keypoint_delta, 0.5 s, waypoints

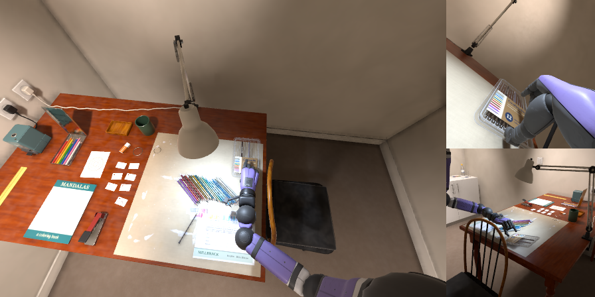R 108 773 289, 11 77 63, 11 -64 76, 44, tips 15 5 123, 15 92 122, 6 37 87, -9 31 78, -18 33 70. Base. Camera 826, 0 89 47, 100 0 0

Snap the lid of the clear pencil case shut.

R510431480502502497502496504t500497498i500500501m500500500r500500499l500500501 B500500500
